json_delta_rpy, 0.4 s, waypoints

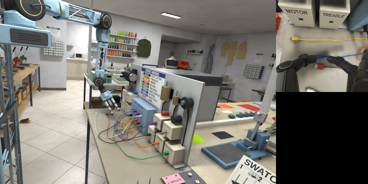R 622 305 64, 47 -3 -88, 0 -100 4, 28, tips 0 -27 158, 30 125 157, 0 25 160, -30 125 157. Base. Camera 230 -982 565, 43 87 -24, 90 -41 11

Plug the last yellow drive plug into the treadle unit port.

{"arm": {"position": {"x": 3.2, "y": 5.0, "z": -46.8}, "rotation": {"roll": 0.2, "pitch": 0.1, "yaw": -0.2}, "thumb": {"thumb_x": 0.0, "thumb_y": 0.0, "thumb_z": 0.4}, "index": {"index_x": 0.0, "index_y": -0.3, "index_z": 0.2}, "middle": {"middle_x": 0.0, "middle_y": 0.0, "middle_z": 0.1}, "ring": {"ring_x": 0.0, "ring_y": 0.8, "ring_z": -0.3}}, "base": {"forward": -0.1, "left": 0.0, "turn_left": 0.0}}
